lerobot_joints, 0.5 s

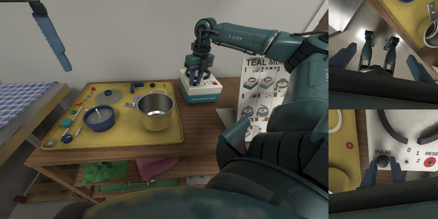R joints 130 74 -123 93 -79 95 -150, 429 -455 902, 1 0 -100, -23 -97 -1, 29. L joints 142 18 -100 89 139 -98 70, 351 33 1108, 0 0 -100, 0 -100 0, 110. Torso joints 247. Base. Head -35 42. Camera 98 -48 1182, 61 -43 -67, -57 -82 0
{"right_j1.pos": 130.1, "right_j2.pos": 73.8, "right_j3.pos": -123.2, "right_j4.pos": 93.0, "right_j5.pos": -79.3, "right_j6.pos": 94.7, "right_j7.pos": -150.3, "right_grip.pos": 26, "left_j1.pos": 141.9, "left_j2.pos": 17.9, "left_j3.pos": -100.1, "left_j4.pos": 88.7, "left_j5.pos": 139.0, "left_j6.pos": -98.5, "left_j7.pos": 70.1, "left_grip.pos": 100, "t1.pos": 246.9, "forward.pos": 0.0, "left.pos": 0.0, "turn_left.pos": 0.0, "pan.pos": -34.9, "tilt.pos": 42.0}

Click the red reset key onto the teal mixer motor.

{"right_j1.pos": 131.6, "right_j2.pos": 71.1, "right_j3.pos": -120.6, "right_j4.pos": 80.5, "right_j5.pos": -79.1, "right_j6.pos": 100.5, "right_j7.pos": -142.7, "right_grip.pos": 26, "left_j1.pos": 141.9, "left_j2.pos": 17.9, "left_j3.pos": -100.1, "left_j4.pos": 88.7, "left_j5.pos": 139.0, "left_j6.pos": -98.5, "left_j7.pos": 70.1, "left_grip.pos": 100, "t1.pos": 247.0, "forward.pos": 0.0, "left.pos": 0.0, "turn_left.pos": 0.0, "pan.pos": -34.9, "tilt.pos": 42.0}
